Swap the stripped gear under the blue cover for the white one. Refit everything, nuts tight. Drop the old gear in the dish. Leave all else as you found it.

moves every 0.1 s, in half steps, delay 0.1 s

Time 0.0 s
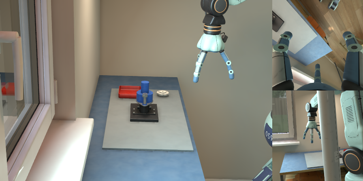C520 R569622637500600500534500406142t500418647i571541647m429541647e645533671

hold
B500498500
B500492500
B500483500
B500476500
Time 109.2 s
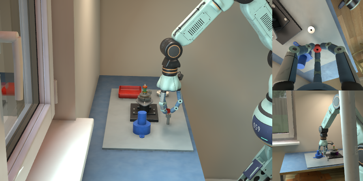C520 R540675666499600500535501406018t500483646i515508646m485508646e600553682

R533562445499538498500
R520556468497528499500
R508540487498516501500
R503522498t500506498i493495497m507496497
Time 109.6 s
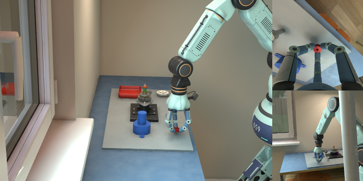C520 R546688656500600500510500400018t500483646i515508646m485508646e597558676

Rt500502499i498498499m502498499
R500502500t500499500i501501500m499500500
Rt500497500i503502500m497502500
Rt500495500i504503500m496503500
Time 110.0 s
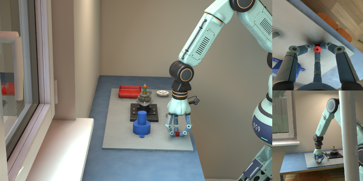C520 R546689656500600500509500400021t500481646i516508646m484509646e596559676

Rt500494500i506504500m495503500
hold
R500498500i503502500
R500490500
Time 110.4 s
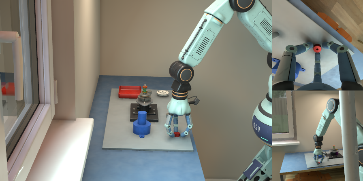C520 R546689656500600500509500400031t500476646i520512646m480511646e596559676

R499480503500502500500t500494500i506503500m494504500
R491460515500514500500t500489500i510506500m490506500
R480444532500528500500
R468440553500540500500
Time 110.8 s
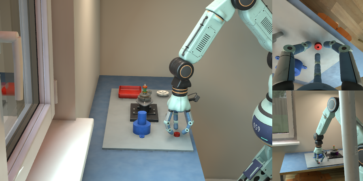C520 R545683658499600500502500400048t500467646i528516646m473516646e599555679

R455440573500550500500
R448444585499552498500
R446448586500552500500
R446452586502552499500
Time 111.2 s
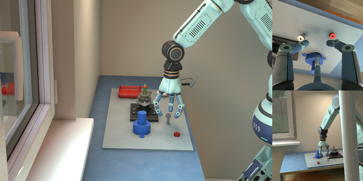C520 R535670673500600499467499406056t500464646i531518646m469518646e600552688

R445452587502552499500
R446454586500550500500
R446452586501550502500
R450452584503548501500
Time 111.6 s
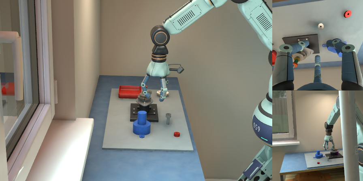C520 R525661690500600499437500422056t500464646i531518646m469518646e598553693

R454458576502544499500
R464468558500536500500
R475478538501524502500
R489490519
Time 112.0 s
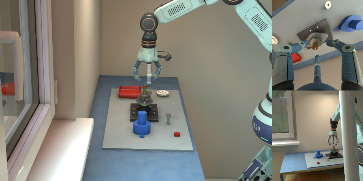C520 R515652707500600499414500448056t500464646i531518646m469518646e594556700

hold
R500500500500500500500
hold
R500504500
R500524500
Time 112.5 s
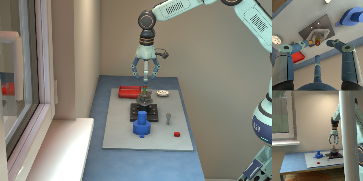C520 R514651708500600500413500451056t500464646i531518646m469518646e594556701

R499548498
R499562498
R500564500
R500552500
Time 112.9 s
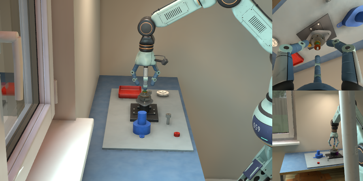C520 R514661708500600500413500450056t500464646i531518646m469518646e590560701

R500536500t500506500i496497500m505497500
R500518500t500512500i490494500m510494500
Rt500512500m510494500
Rt500501500i499499500m502499500
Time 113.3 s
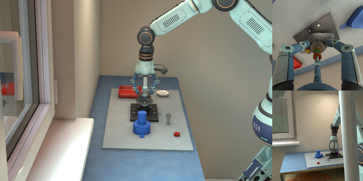C520 R514668708500600500413500450042t500472647i526515646m475514647e589562701

Rt500502498i497499498m504498498
Rt500506497i493496497m508495496
Rt500508497i491495497m510494496
Rm509495496
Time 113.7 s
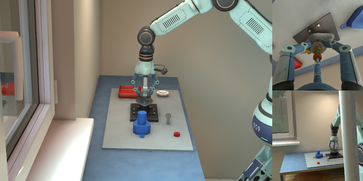C520 R514668708500600500413500450040t500472646i525514646m476514646e589562701

hold
hold
Ri492496497m508495497
hold
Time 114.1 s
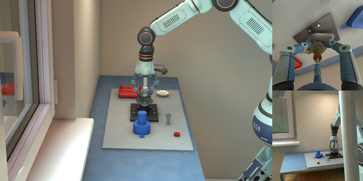C520 R514668708500600500413500450040t500472646i525514646m476514646e589562701

hold
R500472500
R500446500
R500434500
R501434497
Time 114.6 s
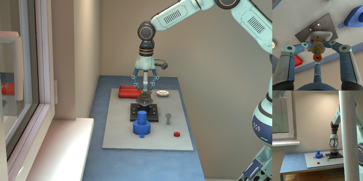C520 R514659708500600500413500450040t500472646i524514646m476514646e592558701

R499448488
R498464475
R497486452
R496502428
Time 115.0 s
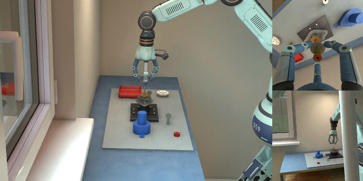C520 R514651703500600500413500450040t500472646i524514646m476514646e594556698

R494518415
R493528409
R493532406
R495532405
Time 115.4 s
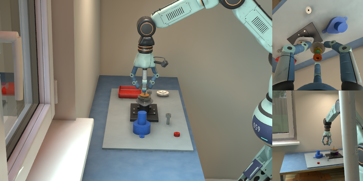C520 R512656683500600500413500450040t500472646i524514646m476514646e591559691

R495530410
R495526420
R497520437
R498514458
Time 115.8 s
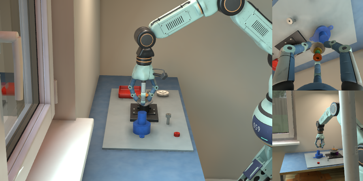C520 R511662666500600500413501451040t500472646i524514646m476514646e589564683

R498508479
hold
Ri493495497m507494497
hold
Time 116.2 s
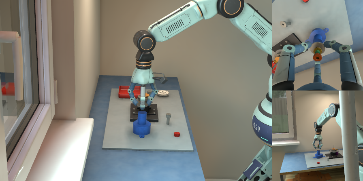C520 R511663663500600500413500450040t500472646i524514646m476513646e588565682

R500502500
R500512500
R499524498
R499528498
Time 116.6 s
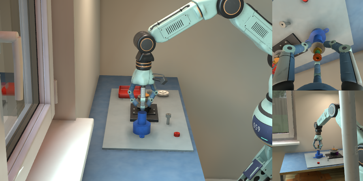C520 R511664663500600500413500450039t500472646i525513646m476513646e588565682

R500526500
R500522500
R500516500t500505498i494497498m506496498
Rt500502499i498499499m502499499
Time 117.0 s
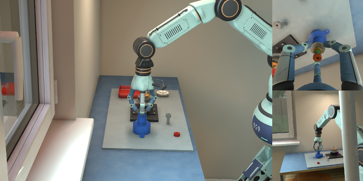C520 R511670663500600500413500450040t500472646i525513646m476513646e586568682

R500502500500498500500t500499500i501500500m499501500
Rt500497500i503501500m497501500
Rt500496500i504502500m496502500
Rm497501500
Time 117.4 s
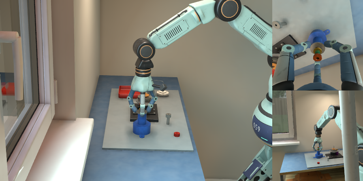C520 R511670663500600500414500450046t500469646i527514646m473514646e586568682

R500494500t500497500m498502500
R500470500i501501500
R500444500i501501501
R500434500i501501501m499501501
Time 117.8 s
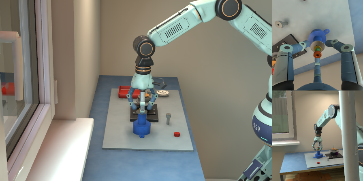C520 R511664663500600500414500450051t500466646i529516646m471516646e587566682

R500442500i500501501
R500466500i500501500
hold
Rt500499501
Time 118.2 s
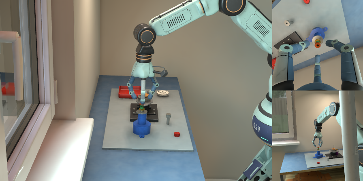C520 R511656663500600500414500450052t500466646i530517647m470517647e590563683

hold
Rm500501500
Rt500493502i506504502m494504502
Rt500479504i519511504m481511504
Rt500465502i532519502m468519502
Rt500462498i534520498m466520498
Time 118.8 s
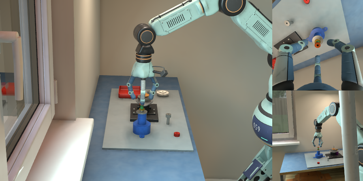C520 R511656663500600500414500450080t500451650i541524650m459524650e589563683

Rm476514495
Rt500486496
Rt500495498i504502498m496502498
hold
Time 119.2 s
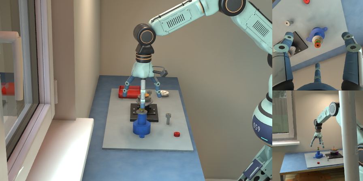C520 R511656663500600500414500450142t500419647i570541647m430541647e589563683

hold
R502498513t500509501i493496500m507496500
R503498527t500514500i490494500m510494500
R502496539i490494500m510494500
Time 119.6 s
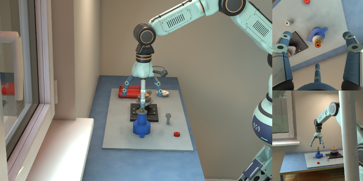C520 R511656665500600500414500450138t500423647i566538647m434538647e590562684

R504496545t500508499i491495499m509495499
R504496553t500505500i490494500m510495500
R504496557t500505500i490494500m510494500
R504494560t500505500i489494500m510494500
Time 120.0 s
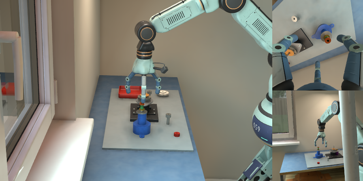C520 R512655675500600500414500450111t500434647i554531647m446531647e591560688

R504496557t500507500i490494500m510494500
R504496557t500508500i490494500m510494500
R504494560501502502500t500509500i490494496m510494497
R504494560t500509500i490494493m510494493
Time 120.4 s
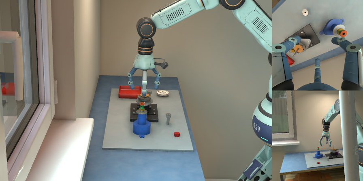C520 R512654688500600500414500450086t500443647i542524647m458524647e593558694

R504496557t500509500i489494488m510494489
R503496555t500509499i495497494m508496491
R504496553t500512493i496498494m504498494
R503496544t500512490i497498496m503498496
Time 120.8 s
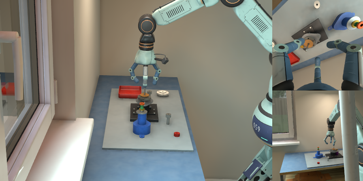C520 R513653699499600500413499450062t500453646i530517636m470517637e594557697

R502496535t500511488
R502498528t500507497i497498499m504498498
R502498518t500499501i500500499m500500499
R501500509t500500499
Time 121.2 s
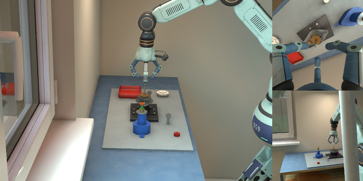C520 R514653707499600500413499450047t500467635i527515633m473516633e594556700

Rt500501498i499499499m501499499
Rt500503499i495497498m505497498
Rt500501498i500500501m500500501
R500504500i502501501m498501501
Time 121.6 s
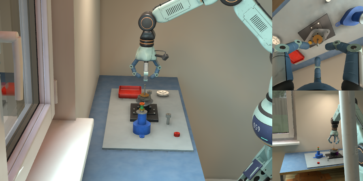C520 R514653708499600500413499450043t500468635i525514631m475514631e594556701

R500526500t500500498
R500552500
R500568500
R500568500
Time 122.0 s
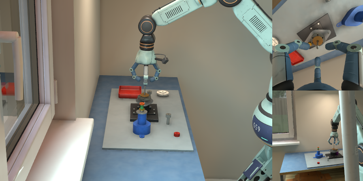C520 R514658708500600500413500450047t500468633i527515633m473515632e592558701

R500558500
R500540500500500500500t500504500i496498500m504498500
R500522500
Ri496498500m504498500
